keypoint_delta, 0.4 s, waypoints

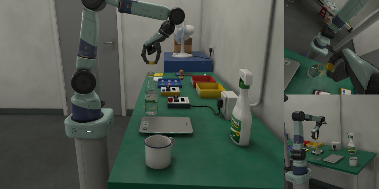R 42 172 1134, 0 100 0, -97 0 26, 24, tips 14 27 124, 23 66 125, 6 67 125, -10 43 56, -22 42 51. Camera 435, -1 29 96, 100 3 0

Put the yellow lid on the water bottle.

R497511492486500504515500496t501513497i499493498m500493498r500500500l500500500
